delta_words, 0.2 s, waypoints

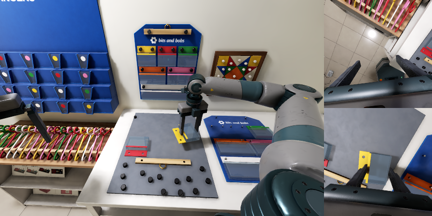R 140 467 499, 0 100 0, 97 0 25, 72. L -446 328 273, 0 100 0, 82 0 57, 128. Base. Head -35 33. Camera 1346, 0 55 84, 100 0 0

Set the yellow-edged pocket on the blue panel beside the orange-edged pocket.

R right 43 up 1 away 13 cw 25 close 3 L right 0 tipaway 0 B500500500 E501500
